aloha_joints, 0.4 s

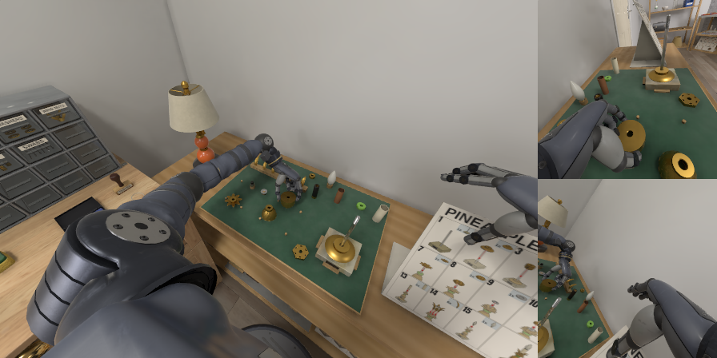R joints 72 60 -60 129 62 -46 31, 503 -93 326, 36 35 -87, 61 61 50, 96, tips 15 -12 123, 21 106 124, 4 106 125, -13 107 122, -28 104 102. L joints 40 45 -34 68 99 -85 -43, 518 284 50, -40 -26 -88, -54 84 0, 34, tips 15 -13 124, 15 -81 125, 6 -44 69, -9 -40 62, -21 -39 55. Torso joints 659. Base. Camera 113 51 613, 55 44 -71, 63 -78 0
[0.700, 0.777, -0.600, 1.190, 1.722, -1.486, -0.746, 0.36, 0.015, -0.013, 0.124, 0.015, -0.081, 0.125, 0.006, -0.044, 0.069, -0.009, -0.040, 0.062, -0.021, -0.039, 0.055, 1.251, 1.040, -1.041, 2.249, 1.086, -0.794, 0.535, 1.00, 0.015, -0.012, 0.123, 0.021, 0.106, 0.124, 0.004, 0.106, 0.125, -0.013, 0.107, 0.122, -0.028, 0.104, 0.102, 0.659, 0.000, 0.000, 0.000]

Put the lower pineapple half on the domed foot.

[0.665, 0.872, -0.537, 1.452, 1.725, -1.404, -0.436, 0.20, 0.016, -0.032, 0.121, 0.017, -0.064, 0.123, 0.006, -0.044, 0.065, -0.010, -0.041, 0.057, -0.021, -0.040, 0.053, 1.251, 1.041, -1.041, 2.250, 1.085, -0.794, 0.536, 1.00, 0.015, -0.012, 0.123, 0.021, 0.106, 0.124, 0.004, 0.106, 0.125, -0.013, 0.107, 0.122, -0.028, 0.104, 0.102, 0.659, 0.000, 0.000, -0.001]
